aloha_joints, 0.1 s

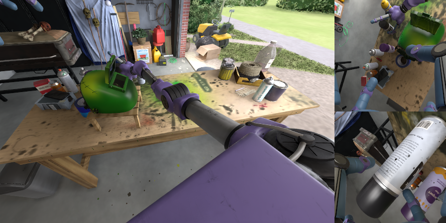R joints 68 2 19 62 -38 -137, 1016 -188 146, 84 39 -39, -42 91 0, 90, tips 0 -55 179, 146 0 158, 0 55 178, -146 0 157. L joints 99 -6 42 83 -145 122, 777 75 579, 38 -43 -82, -74 -67 0, 92, tips 0 56 179, 146 0 157, 0 -56 179, -143 0 160. Camera 88 -42 630, 59 -37 -72, -53 -85 0
[1.734, -0.100, 0.729, 1.455, -2.535, 2.125, 0.47, 0.000, 0.056, 0.179, 0.146, 0.000, 0.157, 0.000, -0.056, 0.179, -0.143, 0.000, 0.160, 1.184, 0.044, 0.327, 1.077, -0.662, -2.399, 0.46, 0.000, -0.055, 0.179, 0.146, 0.000, 0.158, 0.000, 0.055, 0.178, -0.146, 0.000, 0.157]

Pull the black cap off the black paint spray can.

[1.733, -0.100, 0.729, 1.455, -2.536, 2.125, 0.47, 0.000, 0.056, 0.179, 0.146, 0.000, 0.157, 0.000, -0.056, 0.178, -0.146, 0.000, 0.157, 1.183, 0.044, 0.329, 1.074, -0.663, -2.396, 0.41, 0.000, -0.045, 0.183, 0.149, 0.000, 0.154, 0.000, 0.048, 0.180, -0.149, 0.000, 0.154]
